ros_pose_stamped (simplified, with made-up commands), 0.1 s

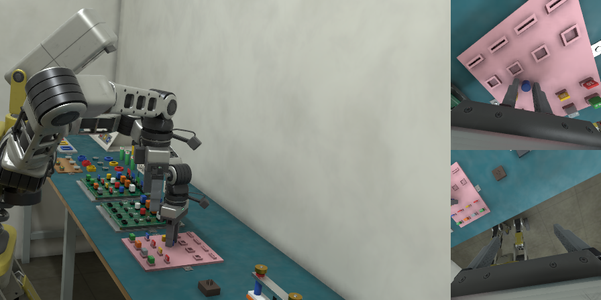R 322 -243 283, 0 0 -100, 0 -100 0, 110. L 451 101 22, 0 0 -100, -52 -86 0, 28. Base. Camera 133 -1406 695, 28 93 -24, 96 -26 12
right_pose: {position: {x: 0.3215, y: -0.2429, z: 0.2835}, orientation: {x: -1.000, y: 0.000, z: 0.000, w: 0.001}}
right_gripper: {position: 0.1100}
left_pose: {position: {x: 0.4513, y: 0.1012, z: 0.0224}, orientation: {x: 0.963, y: -0.269, z: -0.002, w: 0.000}}
left_gripper: {position: 0.0284}
base: {forward: 0.0000, left: 0.0000, turn_left: 0.000}

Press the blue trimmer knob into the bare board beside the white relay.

left_gripper: {position: 0.0003}
base: {forward: -0.0001, left: 0.0000, turn_left: 0.000}
